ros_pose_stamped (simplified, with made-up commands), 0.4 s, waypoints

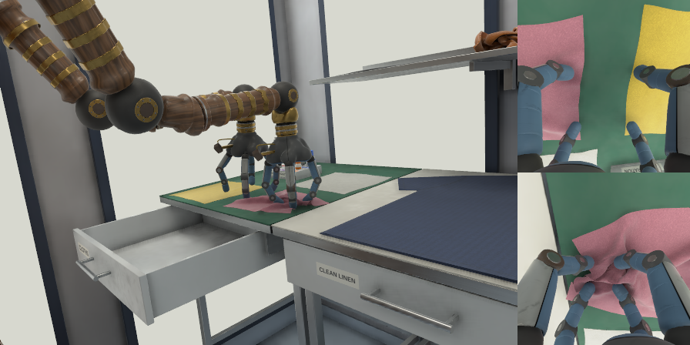R 709 -127 818, 0 0 -100, 71 71 0, 50, tips 0 -35 178, 36 0 178, 0 35 178, -35 0 178. L 721 85 832, 0 10 -99, -71 70 7, 129, tips 0 75 179, 74 0 179, 0 -74 179, -74 0 179. Base. Camera 1 -883 1083, 61 77 -17, 77 -63 -11
right_pose: {position: {x: 0.7090, y: -0.1275, z: 0.8179}, orientation: {x: 0.384, y: 0.923, z: -0.001, w: 0.000}}
right_gripper: {position: 0.0499}
right_thumb: {thumb_x: 0.0000, thumb_y: -0.0349, thumb_z: 0.1783}
right_index: {index_x: 0.0357, index_y: -0.0001, index_z: 0.1782}
right_middle: {middle_x: 0.0001, middle_y: 0.0346, middle_z: 0.1783}
right_ring: {ring_x: -0.0350, ring_y: -0.0001, ring_z: 0.1781}
left_pose: {position: {x: 0.7208, y: 0.0849, z: 0.8316}, orientation: {x: -0.382, y: 0.923, z: 0.047, w: 0.021}}
left_gripper: {position: 0.1294}
left_thumb: {thumb_x: 0.0000, thumb_y: 0.0747, thumb_z: 0.1789}
left_index: {index_x: 0.0741, index_y: 0.0000, index_z: 0.1788}
left_middle: {middle_x: 0.0000, middle_y: -0.0743, middle_z: 0.1790}
left_ring: {ring_x: -0.0744, ring_y: 0.0003, ring_z: 0.1792}
base: {forward: 0.0000, left: 0.0000, turn_left: 0.000}

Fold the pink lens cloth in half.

right_pose: {position: {x: 0.7086, y: -0.1278, z: 0.8175}, orientation: {x: 0.384, y: 0.923, z: -0.001, w: 0.000}}
right_gripper: {position: 0.0683}
right_thumb: {thumb_x: 0.0000, thumb_y: -0.0438, thumb_z: 0.1795}
right_index: {index_x: 0.0438, index_y: -0.0001, index_z: 0.1794}
right_middle: {middle_x: -0.0003, middle_y: 0.0437, middle_z: 0.1794}
right_ring: {ring_x: -0.0439, ring_y: -0.0001, ring_z: 0.1792}
left_pose: {position: {x: 0.7210, y: 0.0847, z: 0.8315}, orientation: {x: -0.382, y: 0.923, z: 0.047, w: 0.021}}
left_gripper: {position: 0.1296}
left_thumb: {thumb_x: 0.0000, thumb_y: 0.0750, thumb_z: 0.1789}
left_index: {index_x: 0.0745, index_y: 0.0000, index_z: 0.1788}
left_middle: {middle_x: 0.0000, middle_y: -0.0747, middle_z: 0.1790}
left_ring: {ring_x: -0.0748, ring_y: 0.0003, ring_z: 0.1792}
base: {forward: 0.0004, left: 0.0003, turn_left: 0.000}
